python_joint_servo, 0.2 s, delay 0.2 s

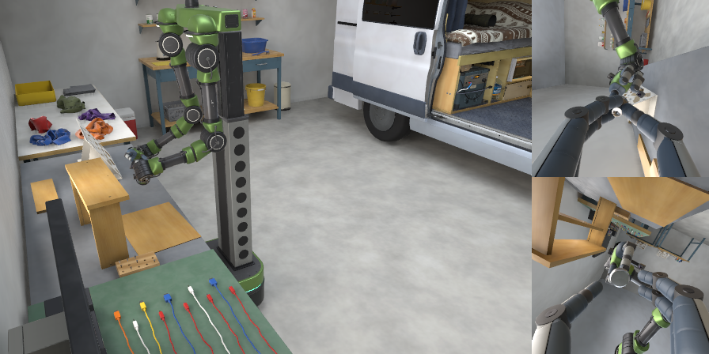R joints 17 -18 77 122 -79 120, 355 -64 200, 12 99 4, -86 12 -49, 48, tips 0 -33 146, 12 32 147, -12 32 147. L joints -2 -9 91 50 -89 -100, 360 -12 198, -13 -99 0, 0 0 -100, 2, tips 0 10 145, 12 -5 146, -12 -14 147. Torso joints 750. Base. Camera 726 1966 1045, -43 -79 -43, -88 48 -1
right.servo_j([0.289, -0.312, 1.346, 2.124, -1.384, 2.086])
right.gripper.move(0.048)
right.move_thumb(0.000, -0.033, 0.146)
right.move_index(0.012, 0.032, 0.147)
right.move_middle(-0.012, 0.032, 0.147)
left.servo_j([-0.036, -0.165, 1.590, 0.868, -1.550, -1.747])
left.gripper.move(0.002)
left.move_thumb(0.000, 0.010, 0.145)
left.move_index(0.012, -0.005, 0.146)
left.move_middle(-0.012, -0.014, 0.147)
torso.move(0.750)
base.move(0.000, 0.000, 0.000)

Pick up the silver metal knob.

right.servo_j([0.180, -0.302, 1.325, 2.201, -1.322, 2.046])
right.move_thumb(0.000, -0.034, 0.146)
left.gripper.move(0.000)
left.move_thumb(0.000, 0.003, 0.142)
left.move_middle(-0.012, -0.001, 0.142)
